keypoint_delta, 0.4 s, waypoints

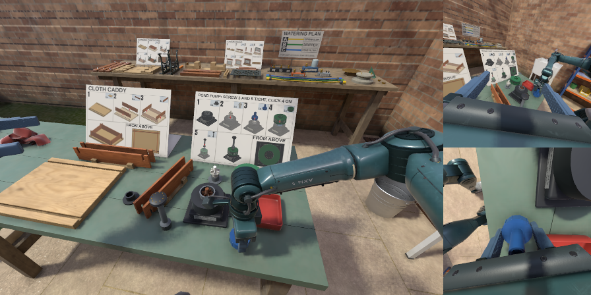R 51 506 276, 0 100 0, -7 0 100, 56. L -399 197 320, 89 7 46, 46 -2 -89, 110. Base. Camera 1339, 0 59 81, 100 0 0

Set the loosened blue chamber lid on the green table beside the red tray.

R500520500498500514503499487 L500500500
